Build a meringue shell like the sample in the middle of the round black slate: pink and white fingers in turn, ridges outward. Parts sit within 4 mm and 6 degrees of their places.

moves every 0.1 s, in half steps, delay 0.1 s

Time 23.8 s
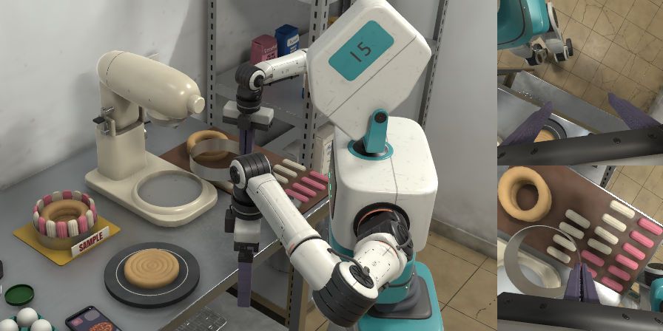C532 R507778685500600501596501474003e560716737 L507754539500600500495500400128e546705477

R516498396498476500500e439458466
R506498394498476500500e428454453
R492498394498476500500e420456443
R480498395498476500500e418462435
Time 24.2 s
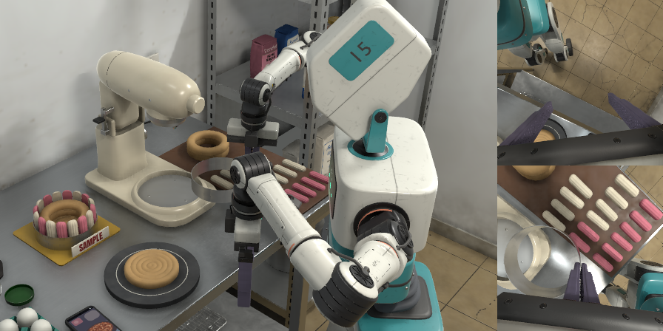C532 R509778665500600502599500490003e549709730 L507754539500600500495500400128e546705477

R468502399498476500500e419470425
R455504402498476502500e425478421
R443504408498476502500e431486420
R437506414498476502500
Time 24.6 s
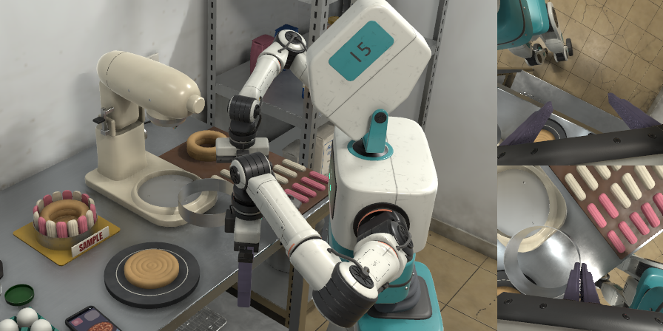C532 R500779641501600502599499511003e527701709 L507754539500600500495500400128e546705478

R431508416498476502500
R427508417498476504500
R427508419498478504500
R427508419498478504500
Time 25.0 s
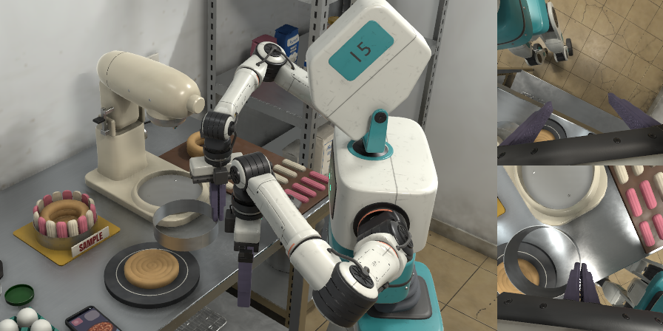C532 R485781623501600501596499529003e515704690 L507754539500600500495500400128e546705477

R429508419498476502500
R433508424500478502500
R444506438500482504500
R461502459498488504500
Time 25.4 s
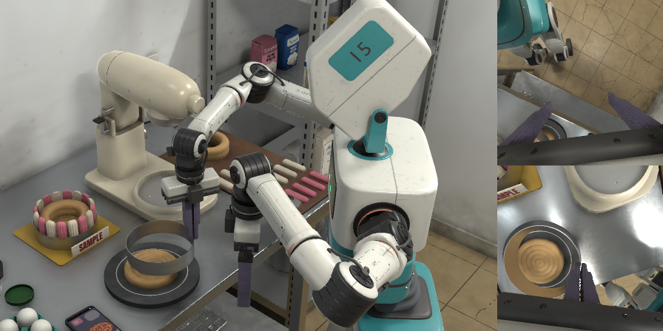C532 R471783607501600502590498544003e508709671 L507754539500600500495500400128e546705477

R477500479498494504500
R490500494
hold
hold
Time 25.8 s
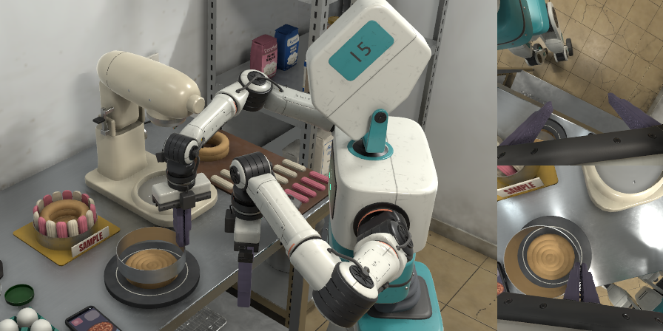C532 R469783604500600501589500546003e508710668 L507754539500600500495500400128e546705477

hold
R500498500498500500500
R498506500e500498500
R498520498e500504502
R500530498e496512500
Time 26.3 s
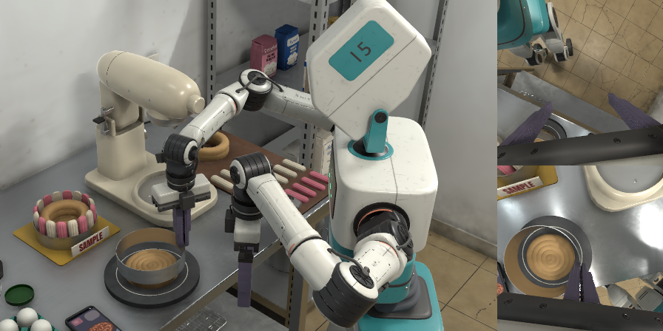C532 R468785604500600500589500546003e507711668 L507754539500600500495500400128e546705477

R500532500e496514502
R498526500e498510502
R500518500498500502500
R500510498
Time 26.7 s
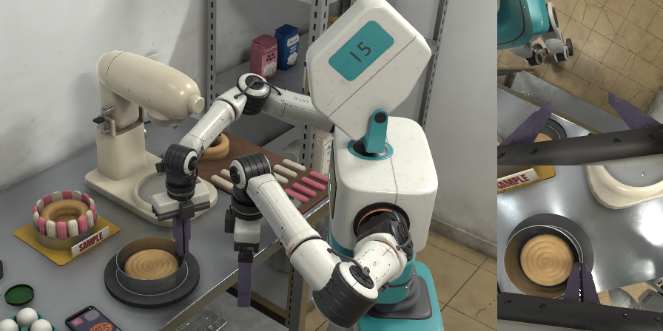C532 R468791604500600500589500546003e507713668 L507754539500600500495500400128e546705477

R500502500
hold
hold
R502502500
hold
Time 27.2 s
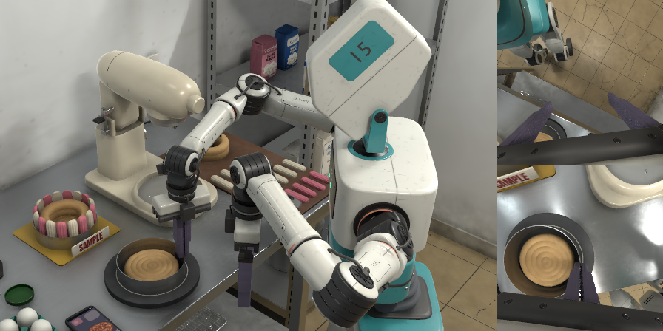C532 R468791604499600500589501546003e507713668 L507754539500600500495500400128e546705477

hold
R504500500
hold
hold
hold
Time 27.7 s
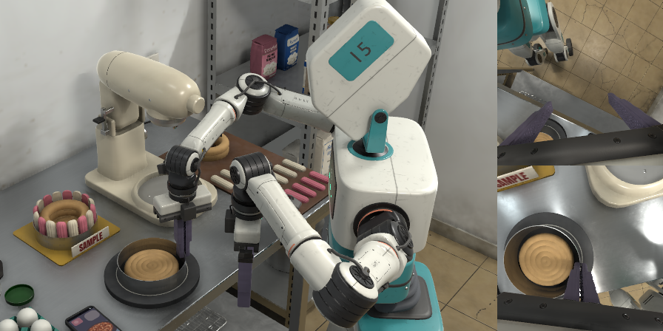C532 R469791604499600500588501547003e507713669 L507754539500600500495500400128e546705477

R500502500500500498529
hold
hold
hold
hold
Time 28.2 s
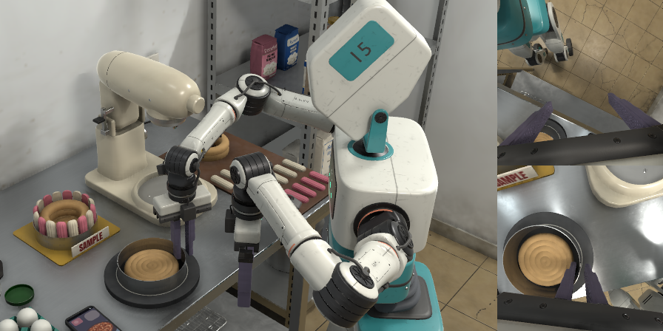C532 R469792604500600500588500547032e507713668 L507754539500600500495500400128e546705477

R500498500
R500486500
R500462500
R508452508500502500500
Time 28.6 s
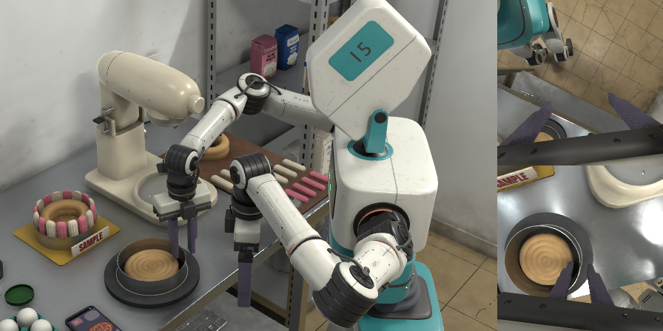C532 R469788604500600500588500547032e507712668 L507754539500600500495500400128e546705477

R521462525500506500500
R538478547500512500500
R558492568500516500500
R569500580500520500500
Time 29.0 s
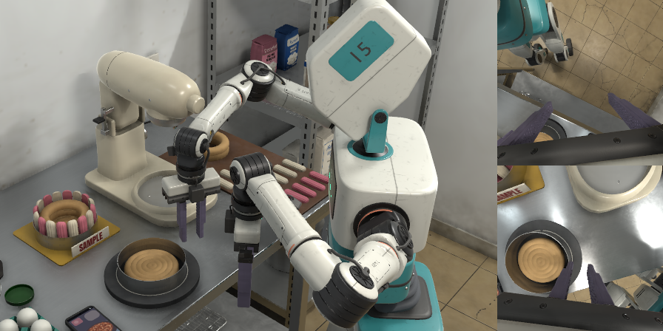C532 R477782614499600500592501539032e511706681 L507754539500600500495500400128e546705477

R573502585500522498500
R573504587500522498500e545484592
R573504587502520498500e551486588
R571502587502520498500e557496586
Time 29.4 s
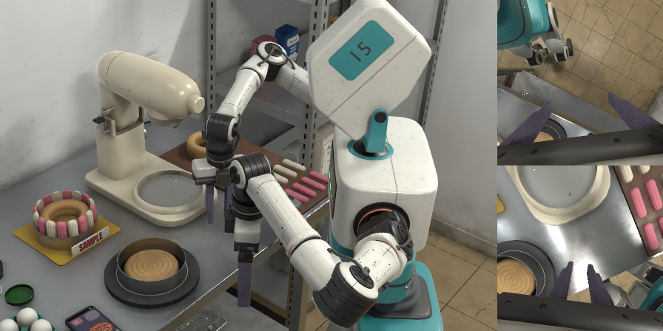C532 R493782633499600500597502524032e521703702 L507754539500600500495500400128e546705477

R567502590500522496500e565506586
R559502596500522496500e573512587
R550504602502522498500
R536504605502522498500
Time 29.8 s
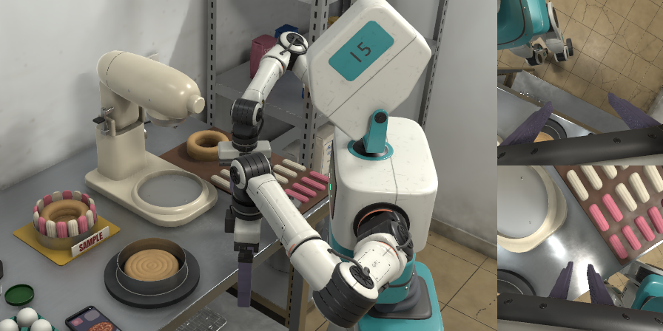C532 R505783651499600499600501510032e533704717 L507754539500600500495500400128e546705477

R522502609502520498500
R508504610502520498500
R492504612502522498500
R480502611502522498500e567534532
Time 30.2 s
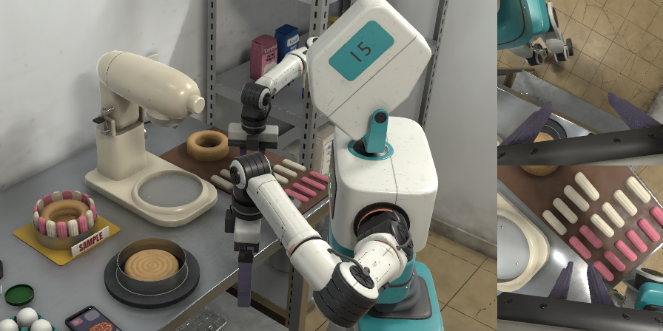C532 R509783677499600499600501491032e557717736 L507754539500600500495500400128e546705477

R470502611502522498500
R462502609502520500500
R458504607502520500500
R454504606504522500500
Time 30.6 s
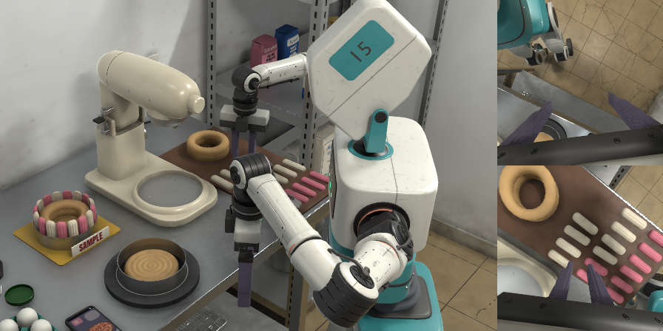C532 R503784698500600498597500477032e565722739 L507754539500600500495500400128e546705477

R454502606504522500500
R456502607502520500500
R456502607502520500500e484492495
R461504593504518500500e480484493
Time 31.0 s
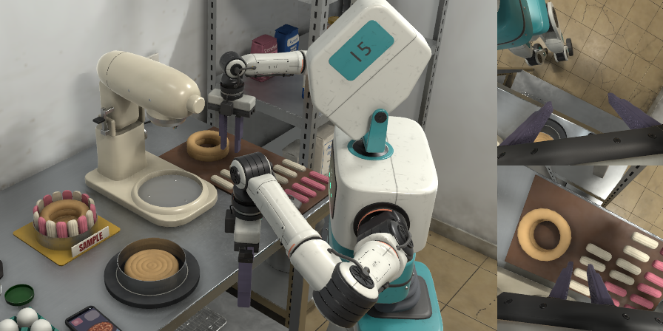C532 R493784721500600498592499462032e566724740 L507754539500600500495500400128e546705477

R469502571504514500500e482488493
R482500545502508500500e490500498
R491500520502504502500e498502500
hold
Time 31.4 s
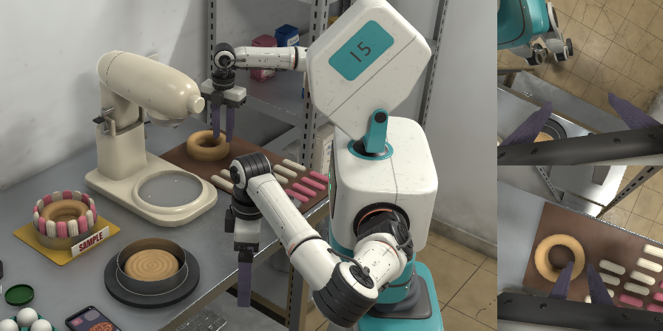C532 R488785734500600499589500454032e563722739 L507754539500600500495500400128e546705477

hold
hold
R500516502
R500530502
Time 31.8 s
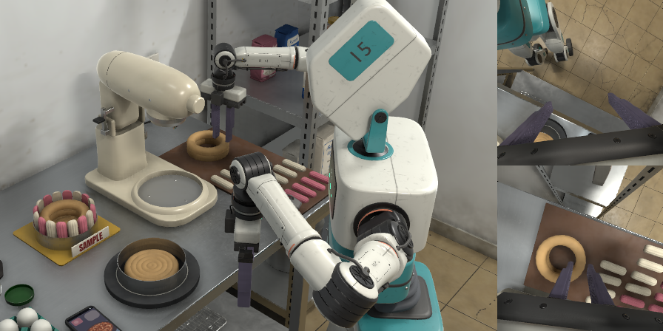C532 R488786734500600500589500453032e563722739 L507754539500600500495500400128e546705477

R500536502
R500532500
R500526500
R500516500
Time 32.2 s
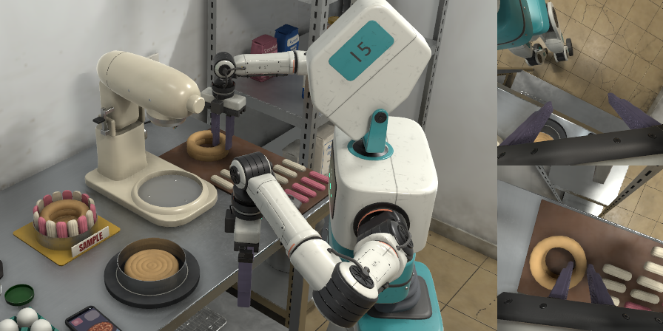C532 R488793734500600500589500454032e563724739 L507754539500600500495500400128e546705477

R500508500
hold
hold
R500500500500500500493
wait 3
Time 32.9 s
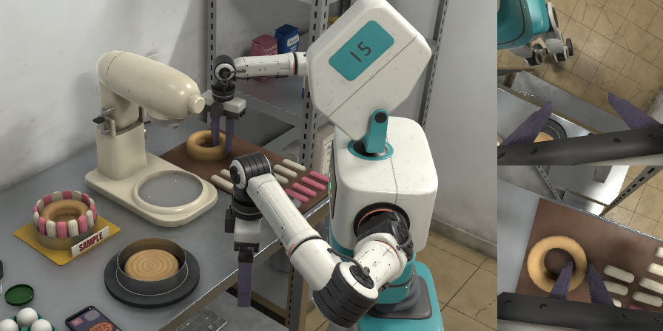C532 R488794735500600500589500453032e563724739 L507754539500600500495500400128e546705477

hold
hold
R500496500
R500480500
R500462500
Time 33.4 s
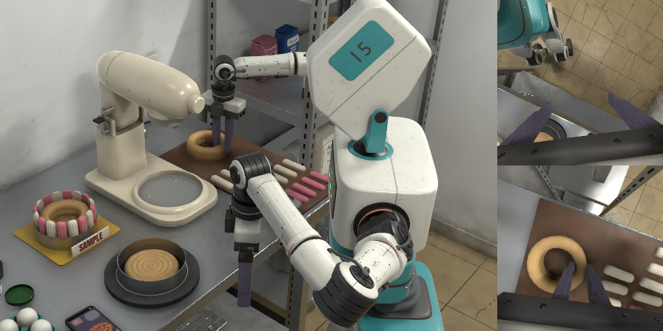C532 R488794735500600500589500453026e563724739 L507754539500600500495500400128e546705477

R500452498
R500452498
R500470500
hold
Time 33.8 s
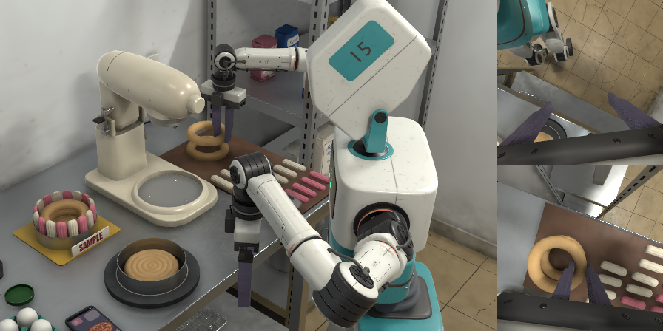C532 R488783734499600500589501454026e563722739 L507754539500600500495500400128e546705477

hold
hold
R509500476500494500500
R522500449500490500500
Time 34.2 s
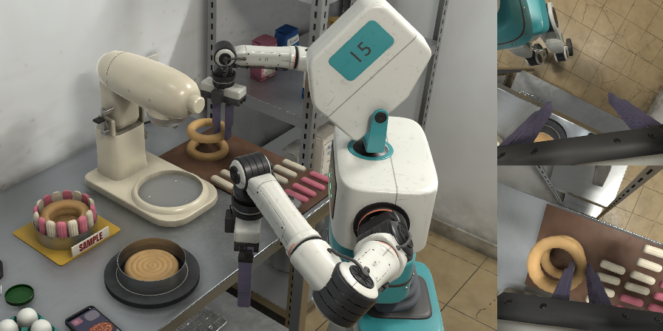C532 R488783732500600500589500455026e563722739 L507754539500600500495500400128e546705477

R533500425500486500500
R537500407500482500500e514498502
R541500401500482498500
R541500401498482498500
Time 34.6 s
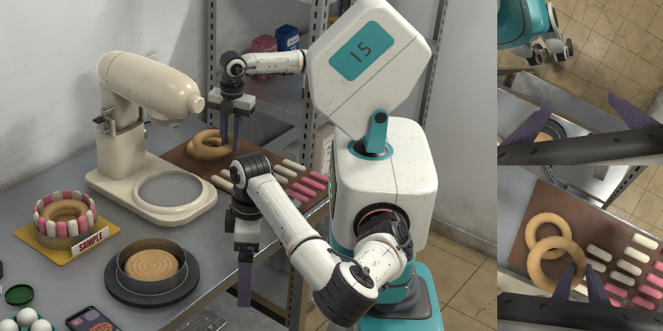C532 R496783713500600501594501467026e566722739 L507754539500600500495500400128e546705477

R541502401498482498500
R542500399498480500500
R540500399498480500500
R538500397498482498500e463472485
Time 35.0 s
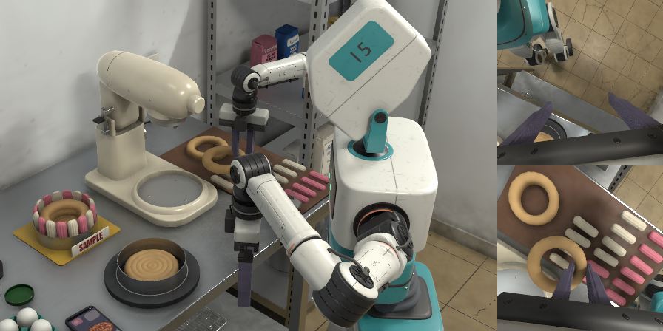C532 R505783691499600501598501481026e563721739 L507754539500600500495500400128e546705478

R530502397498482498500e449462476
R518500395498480500500e437456468
R506500392498480500500e424454455
R494500392498480498500e414456443
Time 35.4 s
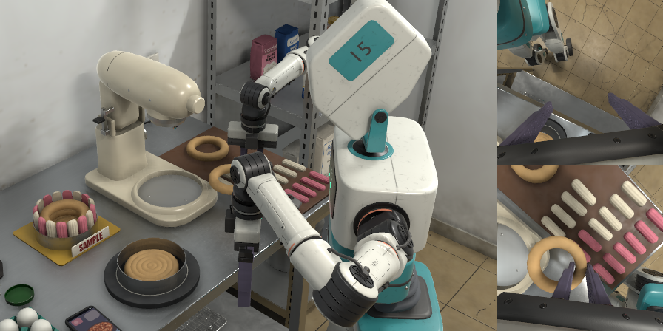C532 R509783668499600501600501495026e549711731 L507754539500600500495500400128e546705477

R482500393498480498500e412462433
R468500397498482500500e415470423
R455500400498482500500e421478419
R443500406496480500500e429488417
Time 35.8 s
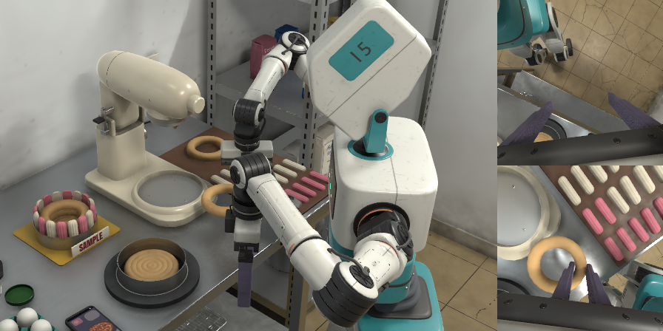C532 R503783646500600501600500510026e530704714 L507754539500600500495500400128e546705477

R433502412496480500500e437498420
R427502415498480502500e441504414
R425502419498480502500e449508414
R423502419498482502500
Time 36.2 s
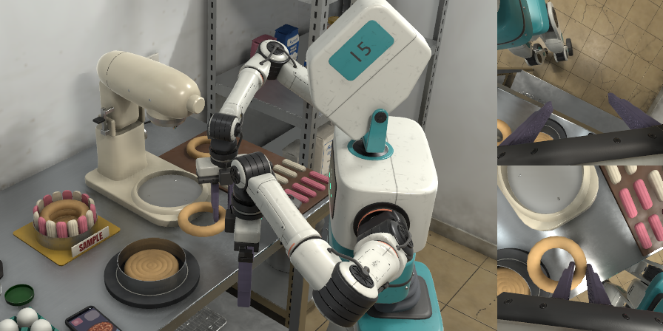C532 R490784630501600501597499523026e519703700 L507754539500600500495500400128e546705477

R421502419498482502500
R423500421498480502500
R423500423498480502500
R427502425498482502500
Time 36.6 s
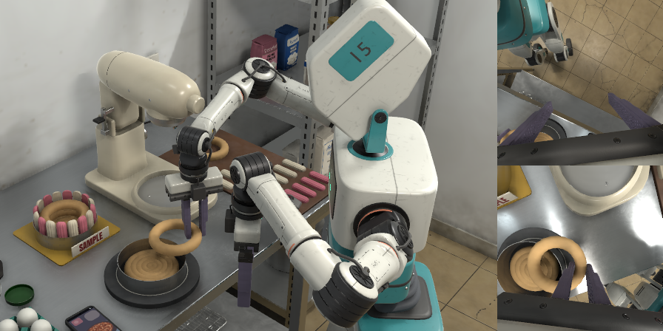C532 R471784611501600500592499539026e509709675 L507754539500600500495500400128e546705478

R442502438500486502500
R459502457500490502500
R477500477
hold
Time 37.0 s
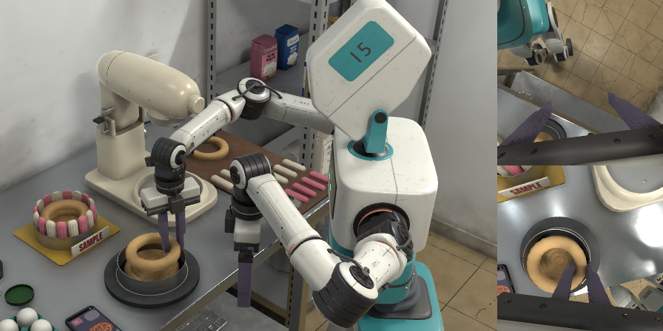C532 R462784601501600501589498546026e507713660 L507754539500600500495500400128e546705477

hold
hold
R498500500500500502500
hold
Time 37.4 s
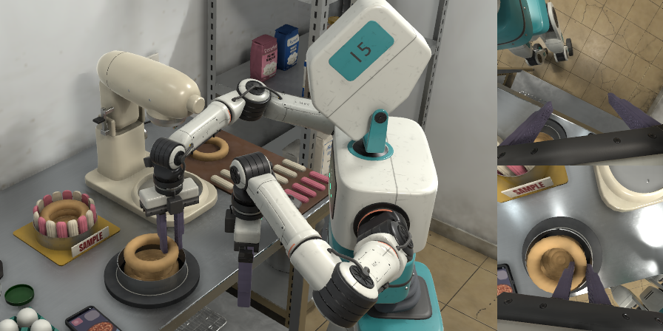C532 R462784601500600500589500546026e507713661 L507754539500600500495500400128e546705477

R498506500
R498520500
R500528498
R500530498
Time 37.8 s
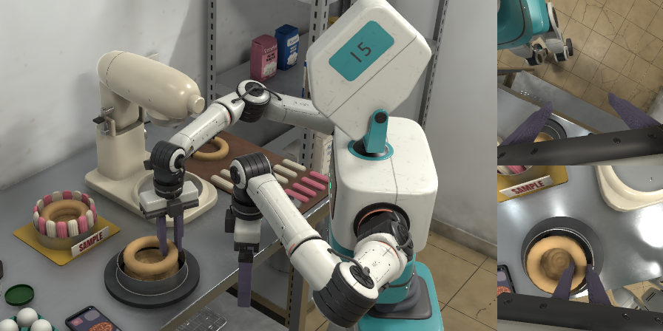C532 R462788601500600500589500546026e506715661 L507754539500600500495500400128e546705477

R500526500
R500518500
R500508500
hold
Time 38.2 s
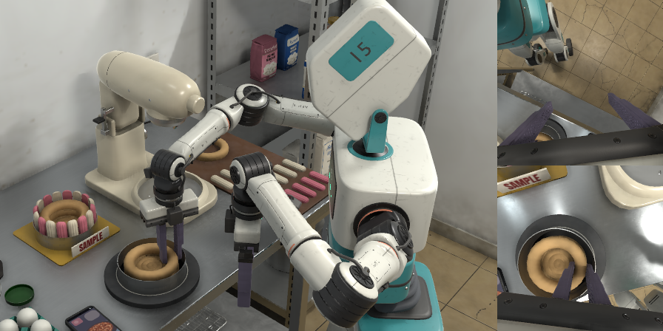C532 R462792601500600500589500546026e506717661 L507754539500600500495500400128e546705477

hold
R500502500500498500505
hold
hold
hold
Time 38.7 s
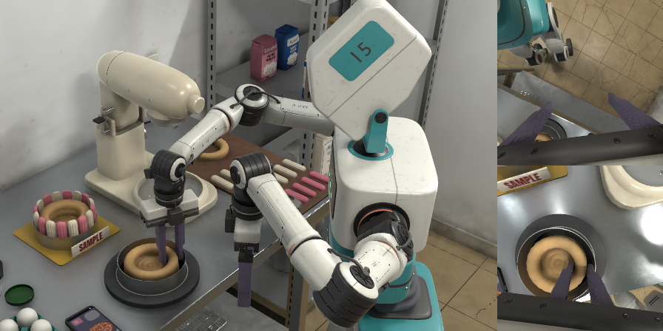C532 R462792601500600500588500547031e506717661 L507754539500600500495500400128e546705477

R500486500
R500462500
R508452508500502500500
R521462523500506500500
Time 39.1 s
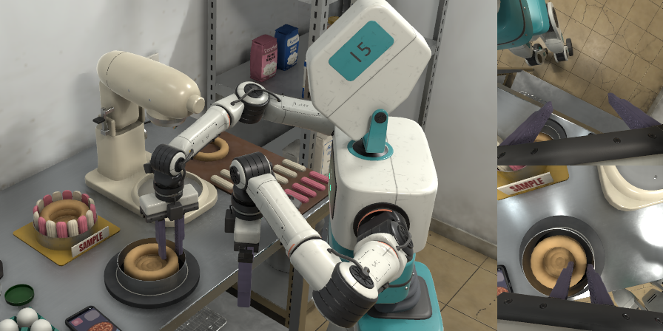C532 R462786601500600500589500546031e507714662 L507754539500600500495500400128e546705477

R541478541500512500500
R560492562500516500500e517466587
R571498577500518500500e525468599
R575502579500518498500e531476599
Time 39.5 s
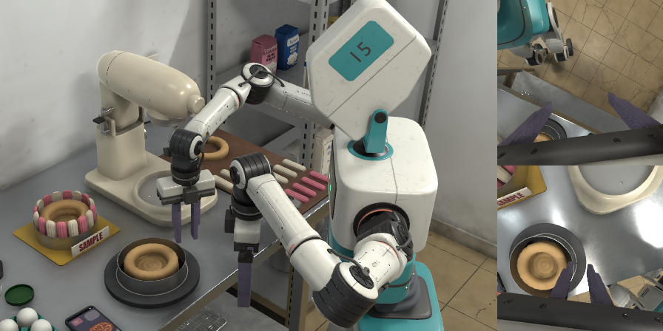C532 R472783612499600500593501538031e509708674 L507754539500600500495500400128e546705477

R575504579500520498500
R575502579500520498500
R575502581500518498500
R575502583500520496500
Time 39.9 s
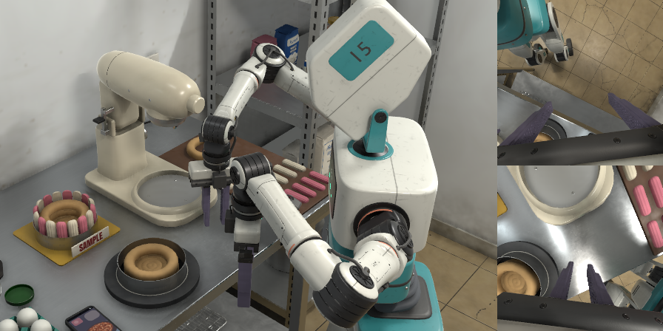C532 R491783631498600499597502522031e520704701 L507754539500600500495500400128e546705477

R571502585502520496500
R563502588502520498500e565502578
R553502596502520498500e575510581
R542502602500520498500e585522581
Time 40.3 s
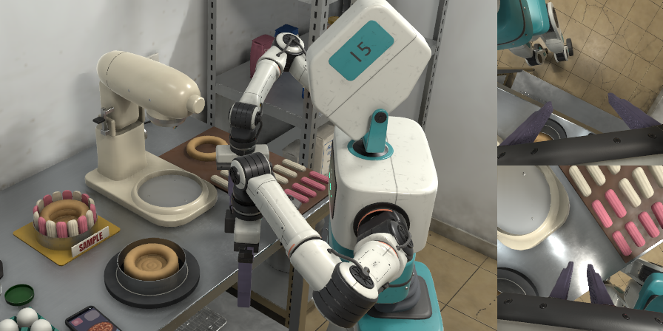C532 R504784648499600500600502509031e530704715 L507754539500600500495500400128e546705477

R528502605500520498500
R516502607502520496500
R502504608502520498500
R488506610502520498500
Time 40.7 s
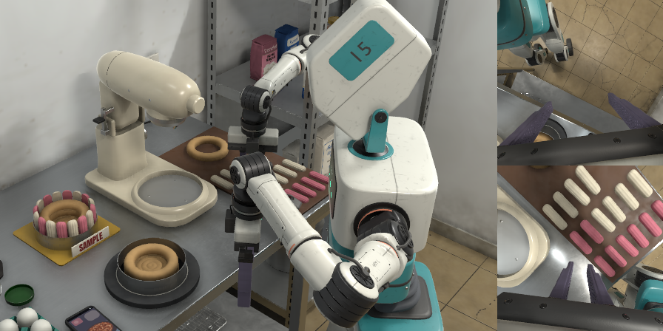C532 R509784671499600499600501494031e550712732 L507754539500600500495500400128e546705477

R476508609502520498500
R466510607502520498500
R460512605504518498500
R458512605504518500500e516510505
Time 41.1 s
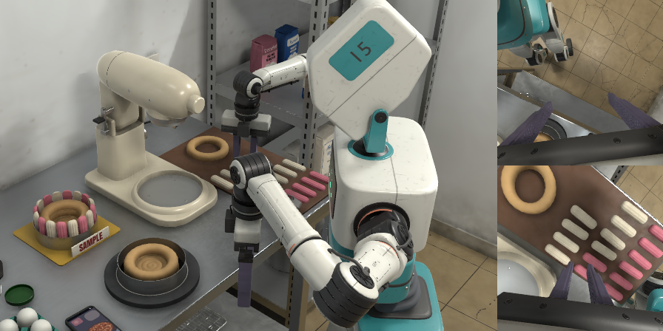C532 R504786694500600499598500479031e564721739 L507754539500600500495500400128e546705477

R458510603502520500500
R456508603502520500500
R456512603502520500500
R456510603502518500500
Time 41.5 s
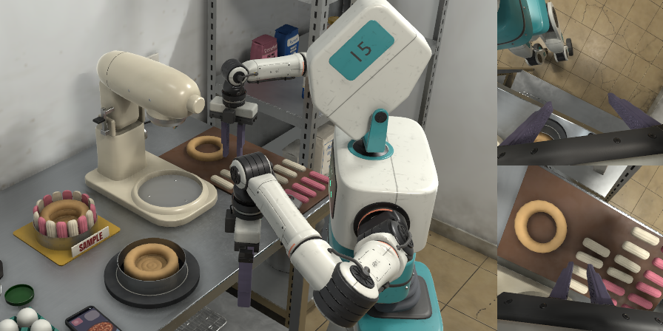C532 R495788716500600499593499464031e566723740 L507754539500600500495500400128e546705477

R463508591504516500500
R472506569504512502500
R483504541502508502500
R491502518
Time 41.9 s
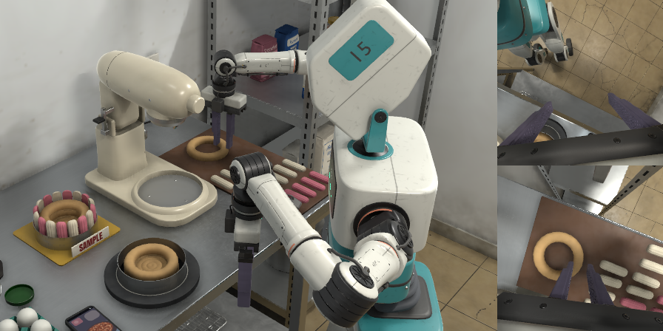C532 R488789734500600499589500454031e563723739 L507754539500600500495500400128e546705477

hold
R500500502
hold
hold
R500516500
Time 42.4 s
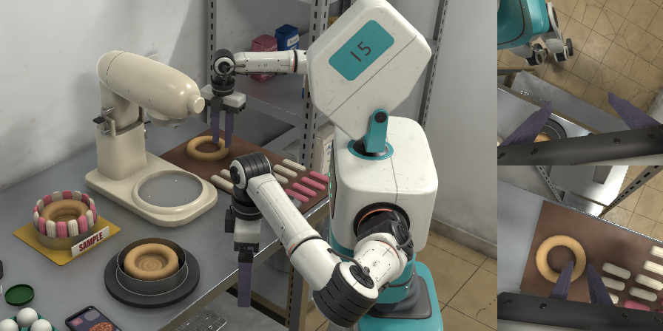C532 R487790734500600500589500454031e563723739 L507754539500600500495500400128e546705477

R500530500e498500500
R500536500e500502500
R498532500e500504500
R500526500e498504500
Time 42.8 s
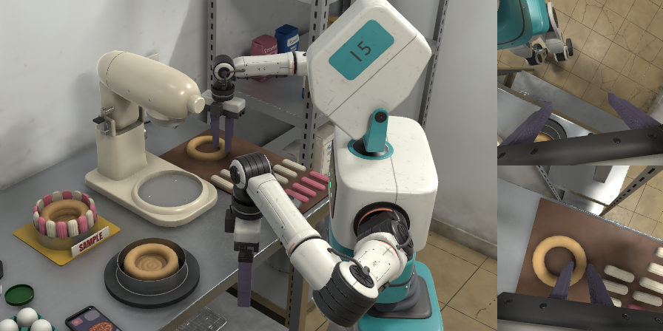C532 R487796734500600500589500454031e562724739 L507754539500600500495500400128e546705477

R500516500
R500508500
hold
hold
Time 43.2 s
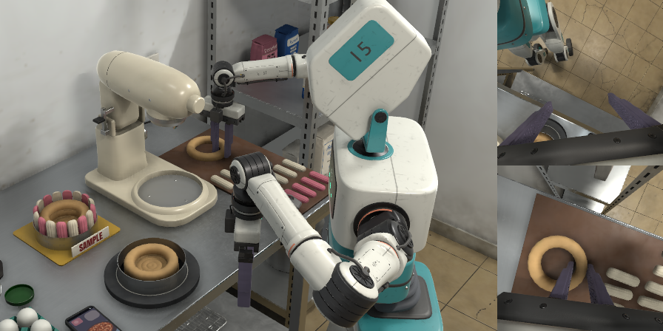C532 R487799734500600500589500454031e562724739 L507754539500600500495500400128e546705477

R502500500500500500494
hold
R500500500
hold
hold
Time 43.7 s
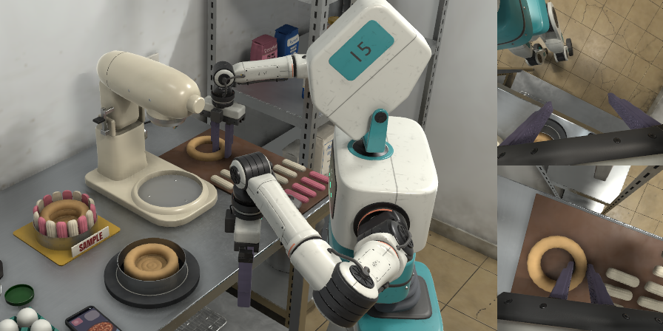C532 R487799735500600500589500454028e562724739 L507754539500600500495500400128e546705477

hold
R500498500
R500486500
R500468500
R500450500
